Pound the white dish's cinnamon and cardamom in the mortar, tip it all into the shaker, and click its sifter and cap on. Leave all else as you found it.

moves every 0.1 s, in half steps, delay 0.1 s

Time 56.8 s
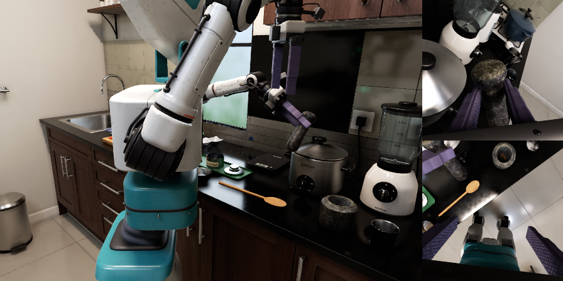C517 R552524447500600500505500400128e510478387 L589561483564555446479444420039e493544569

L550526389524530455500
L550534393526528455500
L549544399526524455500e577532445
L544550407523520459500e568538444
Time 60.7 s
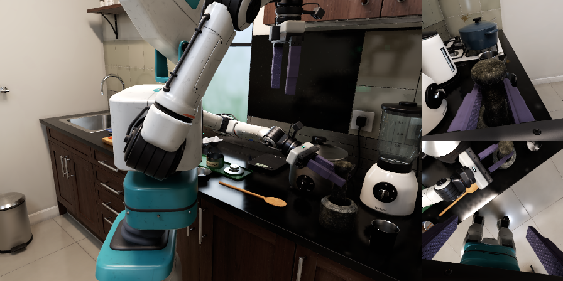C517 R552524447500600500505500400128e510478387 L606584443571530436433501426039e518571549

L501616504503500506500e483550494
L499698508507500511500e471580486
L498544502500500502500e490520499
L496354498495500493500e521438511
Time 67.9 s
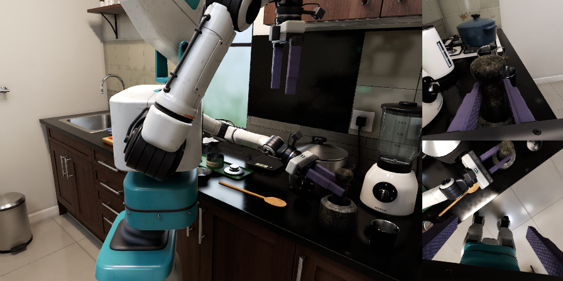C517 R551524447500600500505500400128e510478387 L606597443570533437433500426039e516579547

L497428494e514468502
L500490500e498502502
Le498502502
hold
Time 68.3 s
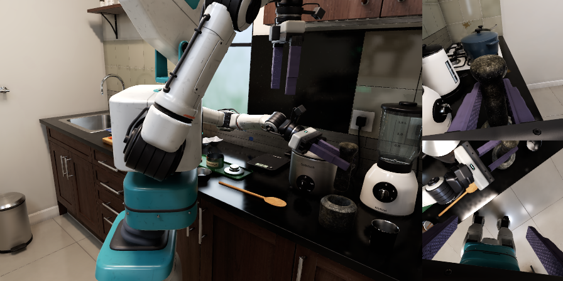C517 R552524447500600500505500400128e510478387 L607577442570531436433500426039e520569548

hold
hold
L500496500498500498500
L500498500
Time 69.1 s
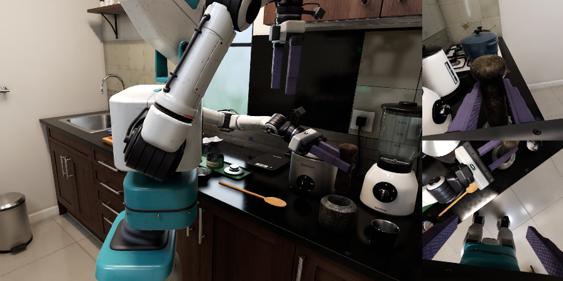C517 R551524447500600500505500400128e510478387 L607582442570531436432502427039e519572548

L498422498499500496500e513466506
L501338492502498496500e539416509
L499378490e528442502
L496538501500500500500e492520497
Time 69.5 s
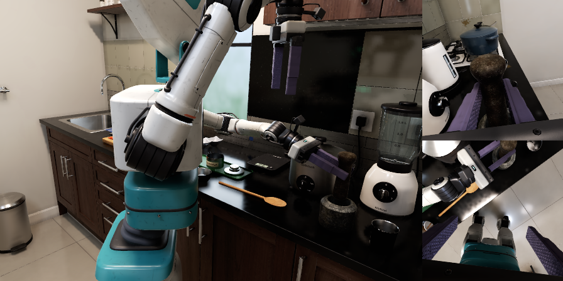C517 R552524447500600500505500400128e510478387 L607585443571531436433501426039e520570548

L499682512499502506500e461586491
L497640510e468564494
L499420496499500496500e513468506
L501336490502498498500e541418507
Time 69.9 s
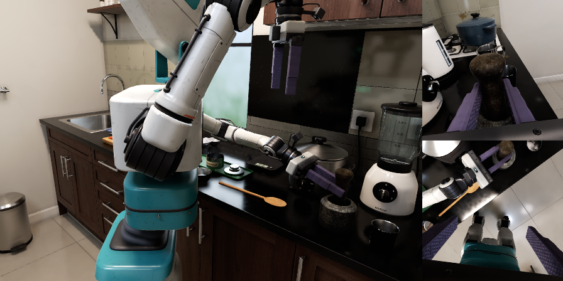C517 R552524447500600500505500400128e510478387 L606599443570531435432500427040e515580547

L499374490e526442505
L498536502500500500500e490520501
L499682512500500504500e461586491
L497640510e468564494
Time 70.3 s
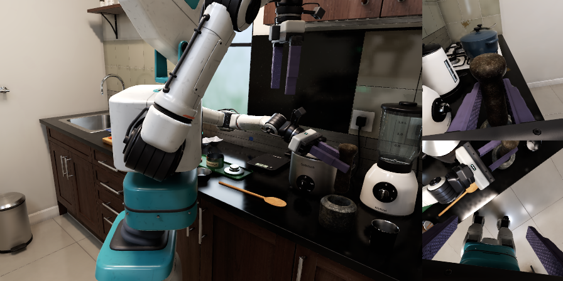C517 R551524447500600500505500400128e510478387 L606582442570532437433501426039e520571548

L499420496499500496500e514468504
L501334490502500496500e539418507
L499374490e526444503
L498536502498500500500e490520501
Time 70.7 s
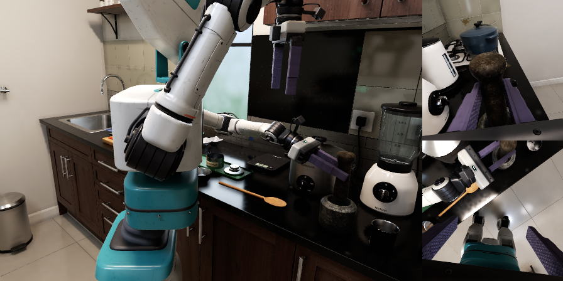C517 R552524447500600500505500400128e510478387 L607581442570532437433502426039e520570548

L499682512497500506500e461586491
L497640510
L499422496499500496500
L501334490504500497500e541416507
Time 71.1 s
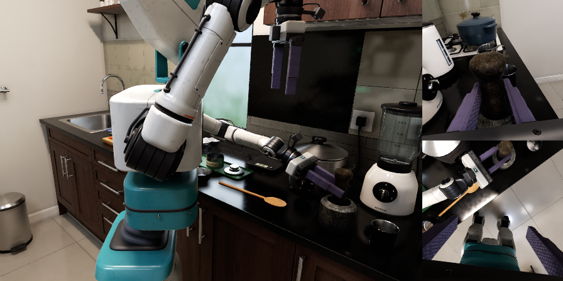C517 R552524447500600500505500400128e510478387 L606599443570530435432500426040e515580547

L500374488e528438505
L498536502498500500500e492518497
L499682512497500506500e461588489
L497638510e463578489
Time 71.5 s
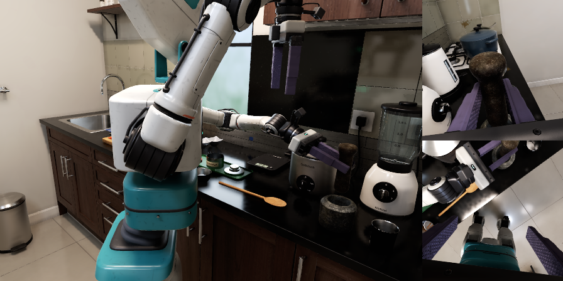C517 R551524447500600500505500400128e510478387 L606583442570532436432502426039e519571548

L499420496499500496500e508488499
L501332490502500496500e542428503
L499374490e528448503
Le504490500
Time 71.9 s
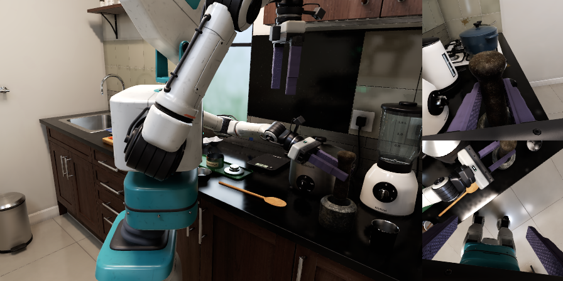C517 R552524447500600500505500400128e510478387 L607581442570532436432501426039e519573547

L502492502
hold
hold
hold
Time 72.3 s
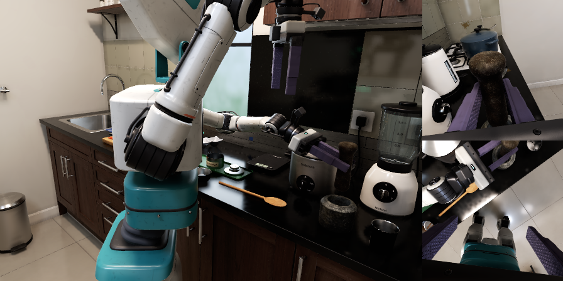C517 R552524447500600500505500400128e510478387 L607578442570531436432501426039e520571547

hold
hold
hold
hold
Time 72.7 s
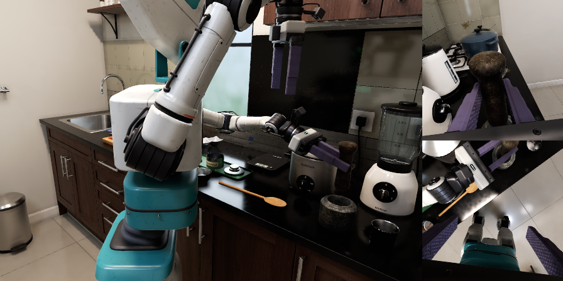C517 R552524447500600500505500400128e510478387 L607578442570531436432502426039e520571547

hold
hold
hold
hold
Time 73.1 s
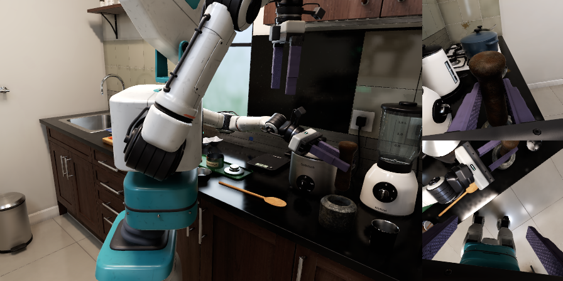C517 R552524447500600500505500400128e510478387 L607578442570531436432502426039e520571547

hold
L498500500
L496524501500498502500
L493628507501498506500
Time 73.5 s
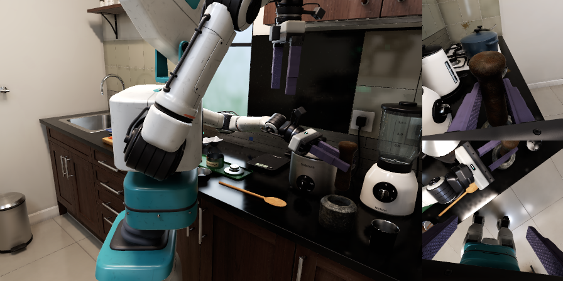C517 R552524447500600500505500400128e510478387 L607578442570531436432502426039e520572547

L491698511503500506500e455584490
L496546503500500502500e490514501
L503344492498500498500e539426509
L501334490e541422507
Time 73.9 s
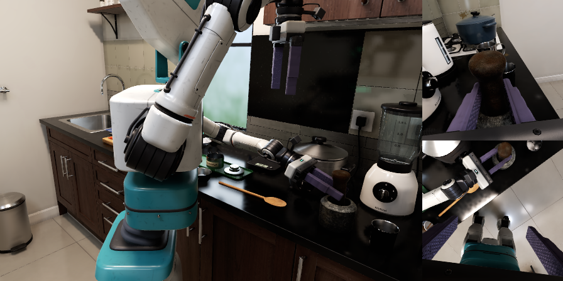C517 R552524447500600500505500400128e510478387 L606599443570532437433500426040e514582546

L497452496e512476501
L499620508500500502500e470558496
L494698513501500504500e453588490
L496546503500500500500e486522498
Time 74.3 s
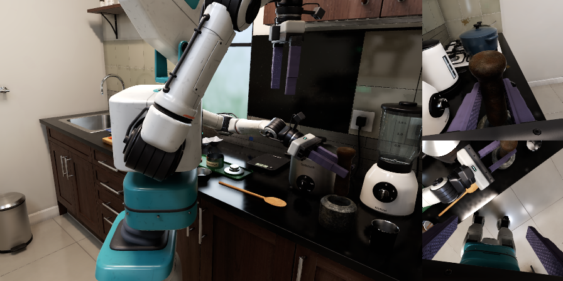C517 R551524447500600500505500400128e510478387 L606583442570532437433501426039e518576547

L503340492499500496500e535432508
L503334488e543422507
L497452496e512478501
L497618508500500502500e470558496
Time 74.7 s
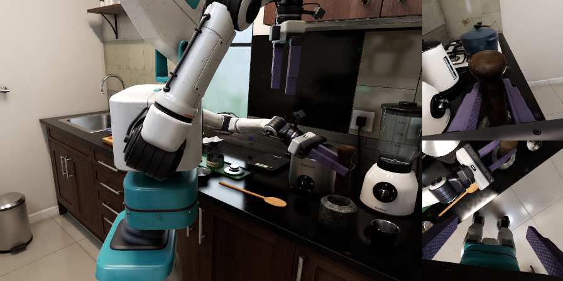C517 R551524447500600500505500400128e510478387 L606579442570533437433501426040e520571547

L495694511501500504500e453588490
L496544501500500500500e488520499
L503340490497500496500e535430510
L503336488499500496500e539424509
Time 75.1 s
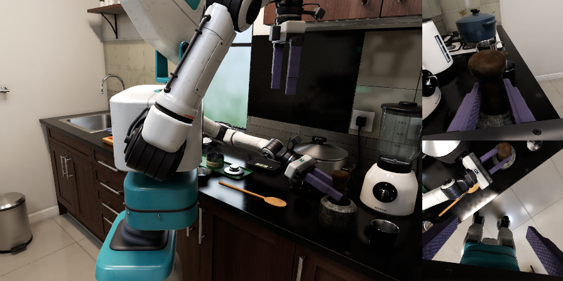C517 R552524447500600500505500400128e510478387 L606602443570532436433500426040e514582546

L498430498500500498500
L494486517503494508500
L487484539509488521500
L472474559520480537500
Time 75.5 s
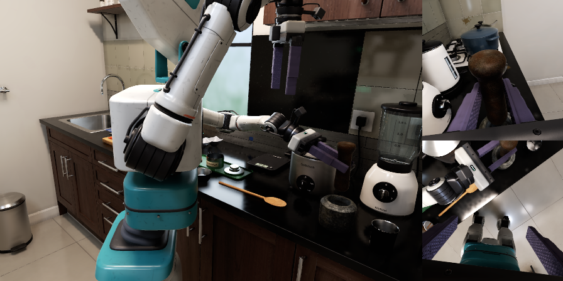C517 R552524447500600500505500400128e510478387 L606579443570536439434500425040e520570548

L462468578528472548500
L459466588532466550500
L459466588530464548500e528416483
Re500500500 L465470570525470539500e523430481
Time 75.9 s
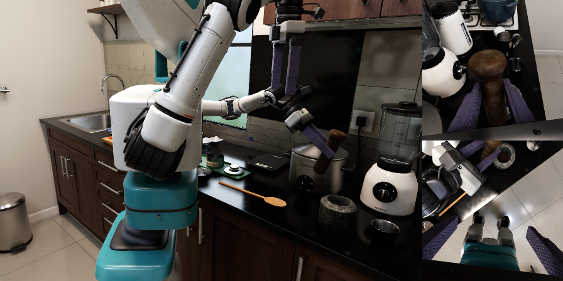C517 R552524447500600500505500400128e510478387 L599573459563568462451496413040e525554548

L474478549519480527500e516454482
L485488526510488513500e507474491
hold
hold
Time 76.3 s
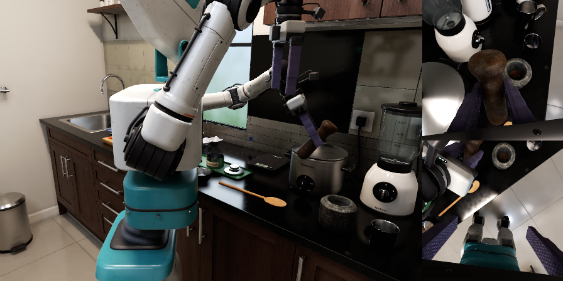C517 R552524447500600500505500400128e510478387 L593569470551584482467500406040e528543544

hold
L492490519496492503500
L483482542489480507500
L468474575481466510500
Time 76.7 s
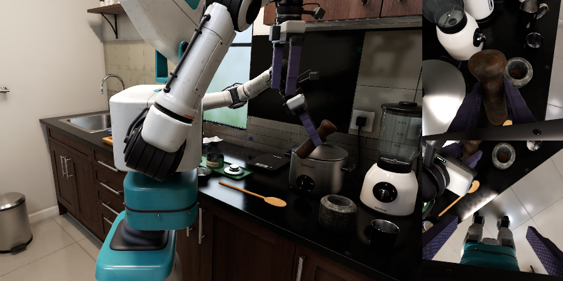C517 R552524447500600500505500400128e510478387 L592569472551584483469499405040e528543545

L457474599474454515500
L450482613470446516500
L449492617471444519500
L449500617471444519500
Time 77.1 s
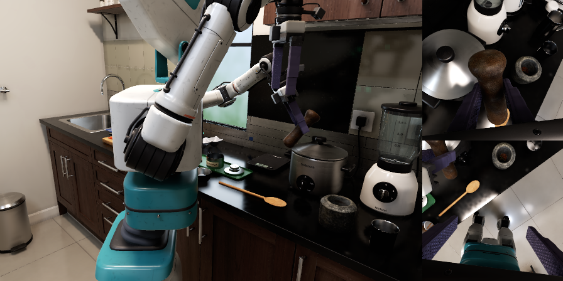C517 R552524447500600500505500400128e510478387 L584564492548586482502479402040e515543557

L449504615471442519500
L447510614473442519500
L449514615476444517500
L451520615476444517500
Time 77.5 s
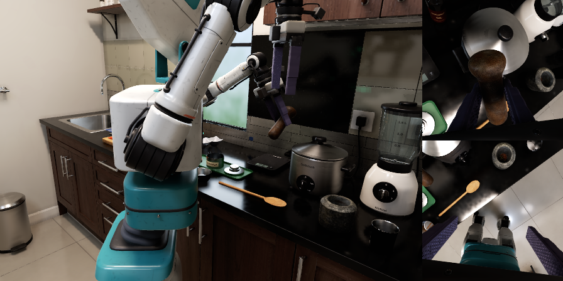C517 R552524447500600500505500400128e510478387 L573566517543589483546462419040e494545568

L452524613476442517500
L452528611478442517500
L452532611478444515500
L452536609480444516500
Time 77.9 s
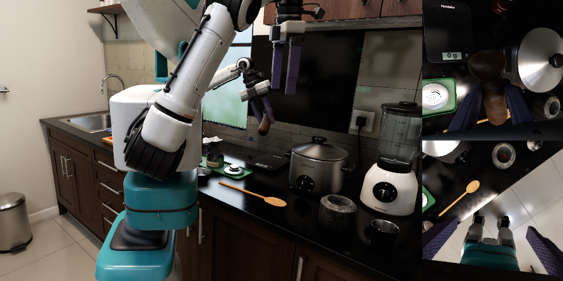C517 R552524447500600500505500400128e510478387 L562571542539591484579458455040e472544573

L452540607480444516500
L453544605480446516500e446492495
L453548605482446516500e460498495
L455550603484446514500e468494494
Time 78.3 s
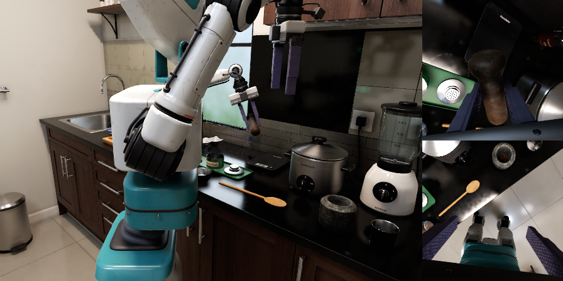C517 R552524447500600500505500400128e510478387 L552581566534593484594465499040e457541572

L455556601484446514500
L455558599484448514500
L458560597486450514500
L460566594488450515500
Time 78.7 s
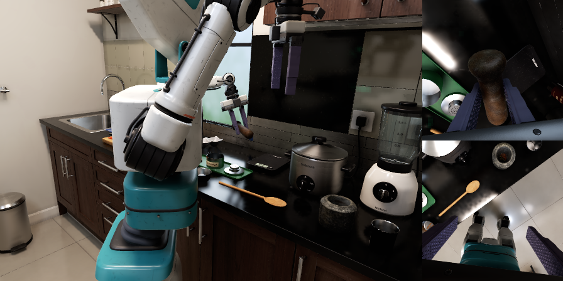C517 R552524447500600500505500400128e510478387 L542594588531594485589478541040e452540571

L463572586488452513500
L469578571491462509500
L477580554493474507500
L490576531498486504500
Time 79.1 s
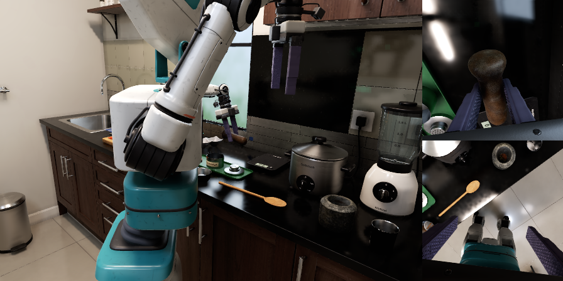C517 R552524447500600500505500400128e510478387 L534610607527595485570491570040e456541572

L499568512
L500550502
L500534500500500500512
L500516500500500500500
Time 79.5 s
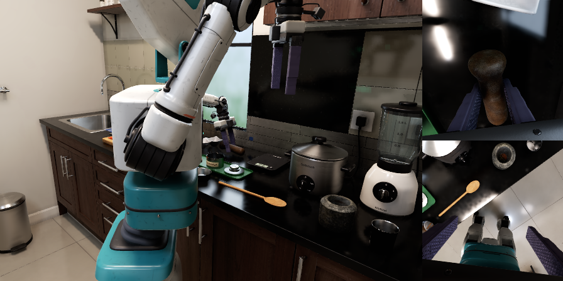C517 R552524447500600500505500400128e510478387 L533626612526595486566493575040e461543572

L500506498
hold
hold
hold
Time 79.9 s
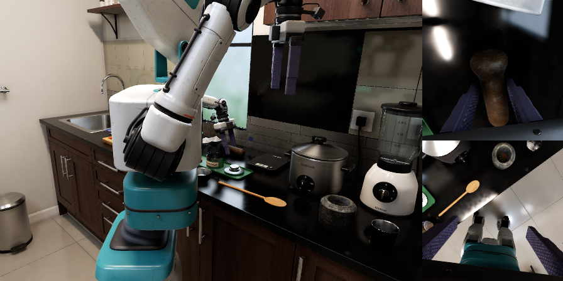C517 R551524447500600500505500400128e510478387 L533628612527595486566493575052e461544573

hold
hold
hold
hold
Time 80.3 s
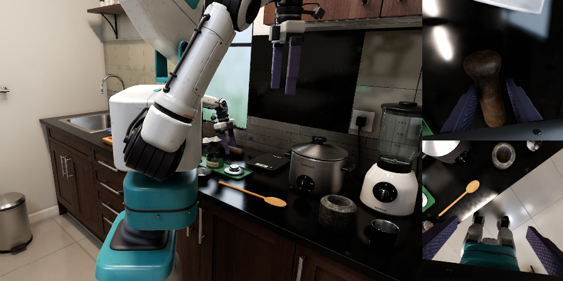C517 R551524447500600500505500400128e510478387 L533628612526595486566493575051e462544573

L500476498
L499446496
L499414494
L499402492e480494498
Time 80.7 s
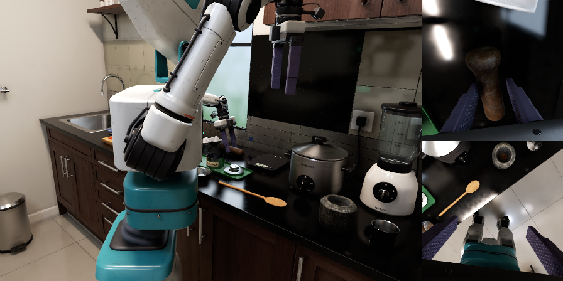C517 R552524447500600500505500400128e510478387 L533622611526595486566493575052e460542572

L499412496e488502499
L500432500
L500464500
hold
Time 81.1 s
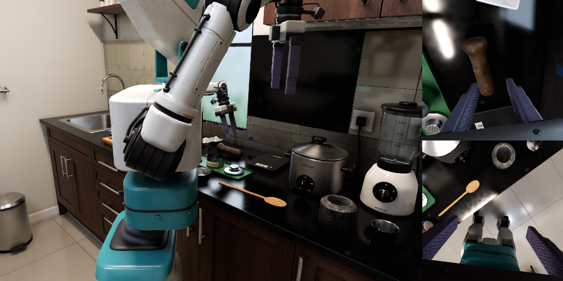C517 R551524447500600500505500400128e510478387 L533604610526595486566492575052e457542572

hold
hold
L500500500
hold
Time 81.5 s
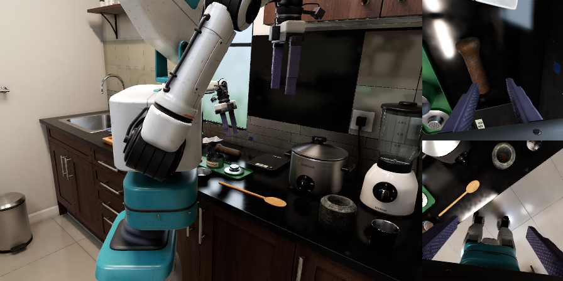C517 R551524447500600500505500400128e510478387 L533602610526595486566493575052e457542572

hold
hold
B498500502
B490500513
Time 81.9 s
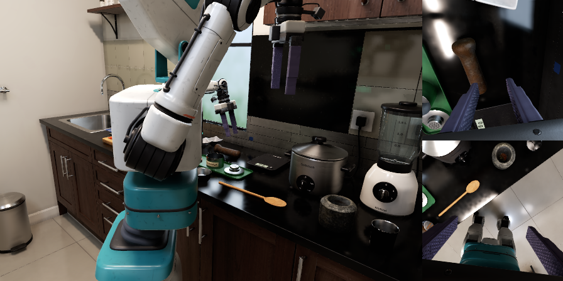C517 R551524447500600500505500400128e510478387 L533602610526595486566493575052e457542572

B476499531
L492498503 B463498547
R490496503 B455498557
L494498499 B455498558
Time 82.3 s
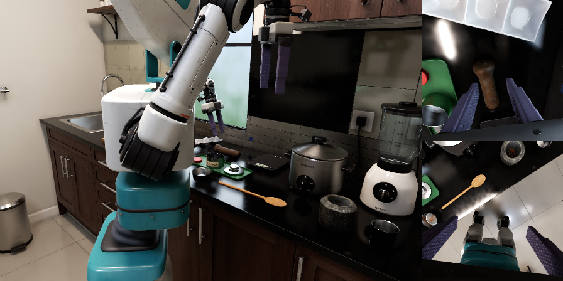C517 R542524453500600500514500401128e505478391 L509602615527596488560493580052e437542570

B461498551
B471499537
L506500499 B486500519
hold
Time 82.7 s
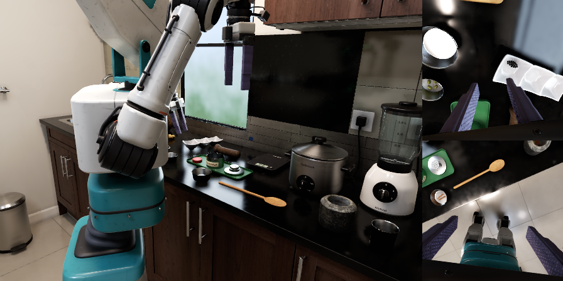C517 R521524463500600500528500404128e494478396 L465602618529595492547493588052e398542563

L510502501
R504502499
hold
L496500500
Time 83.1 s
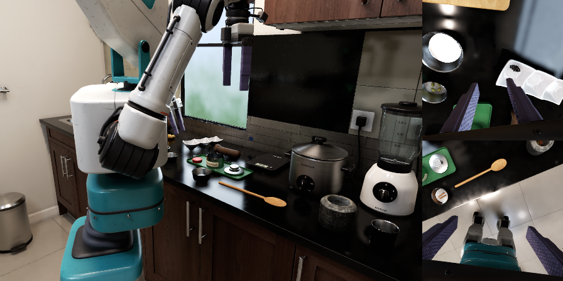C517 R520524464500600500529500404128e494478397 L462602618529595493546493589052e398542563

hold
hold
hold
L514494482500508496503
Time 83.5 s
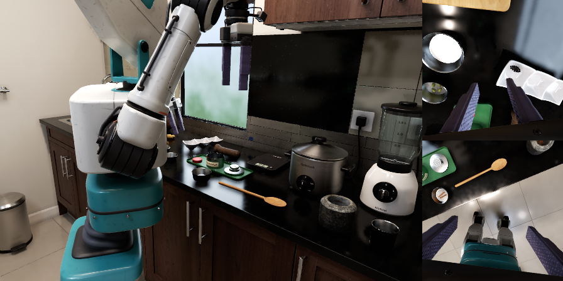C517 R519524464500600500529500404128e494478396 L461602618529595493546493589052e397542563

L531490462503520492509
L552482436505534489500
L569476414506546483516
L581476401507550479500
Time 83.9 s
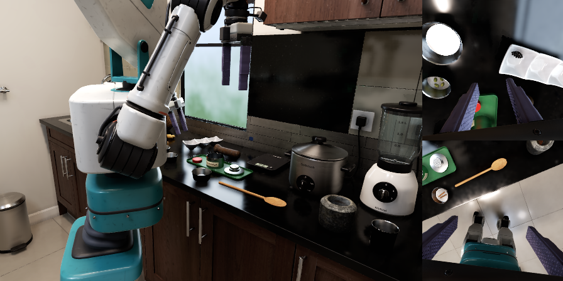C517 R519524464500600500529500404128e494478396 L468600610532594491558488581052e395541562

L581480399507550479506
L581484399509550477500
L583486400511550475507
L583486400511550473500e511514507
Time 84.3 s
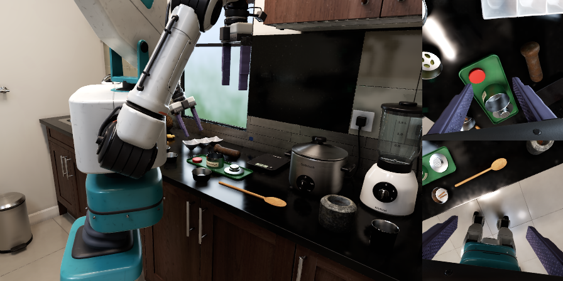C517 R519524464500600500529500404128e494478396 L485596589542589482580473553074e393541561

L583486398511550473506
L581490399514548471500
L581492399516546472507
L581492399516544470500
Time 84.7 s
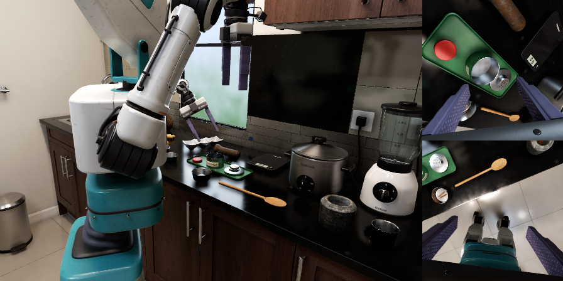C517 R519524464500600500529500404128e494478396 L504593566551582474586452517087e397543563

L581494399518544468506
L581496399518542468500
L581496401520540466506
L581498401520540466500
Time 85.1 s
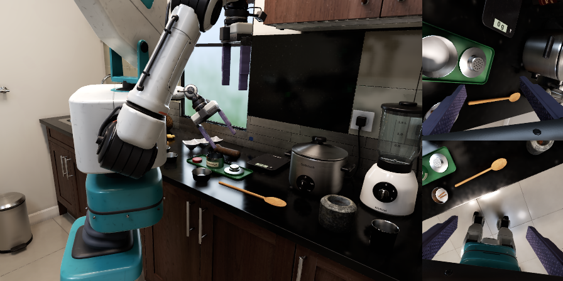C517 R519524464500600500529500404128e494478396 L521592544558574466573434482100e407545566

L581498399521538464507
L581500399523536465500
L581502401525536463506e584518503
L581502401525534463500
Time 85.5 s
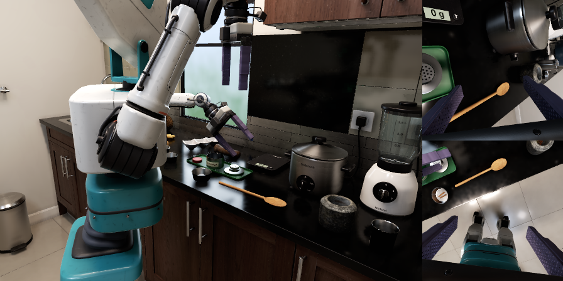C517 R519524464500600500529500404128e494478396 L539592522565564459544424452113e423550568

L581502403525532461507
L579506403525530461500
L581508403527528461500
L581510403527528459500
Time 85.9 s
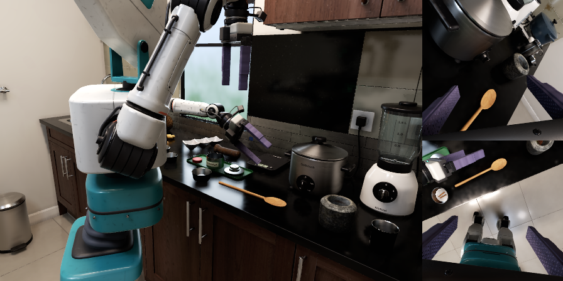C517 R519524464500600500529500404128e494478396 L557592500571552453507428431126e443555566

L581512403527526459500
L580514405528522457500e589536451
L580514405530522457500e586536442
L580514405530520457500e581542432
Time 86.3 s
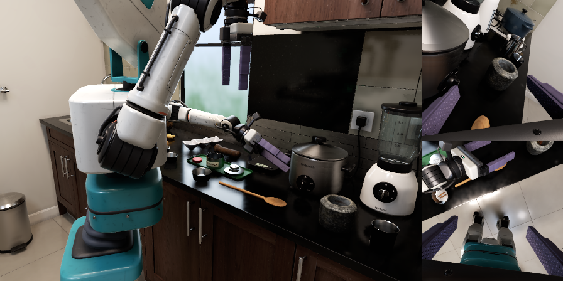C517 R519524464500600500529500404128e494478396 L574594478575540447471448420126e463563557

L580518407530518457500
L578524409530516457500
L575526415529514459500
L559524435522510469500
